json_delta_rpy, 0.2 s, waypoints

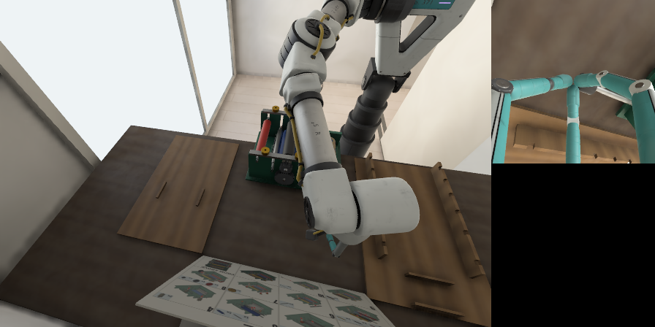R 659 -194 68, -26 0 -96, -96 -1 26, 3, tips 0 -8 199, 7 4 198, -6 4 198. Base. Camera 928 -336 644, -61 -17 -77, -22 97 -4

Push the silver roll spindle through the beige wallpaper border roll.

{"arm": {"position": {"x": -0.3, "y": -1.0, "z": -20.2}, "rotation": {"roll": -0.3, "pitch": -0.1, "yaw": -0.5}, "thumb": {"thumb_x": 0.0, "thumb_y": -1.9, "thumb_z": 1.1}, "index": {"index_x": 0.4, "index_y": 0.3, "index_z": 0.7}, "middle": {"middle_x": 0.0, "middle_y": 0.1, "middle_z": 0.4}}, "base": {"forward": 0.0, "left": -0.1, "turn_left": 0.0}}
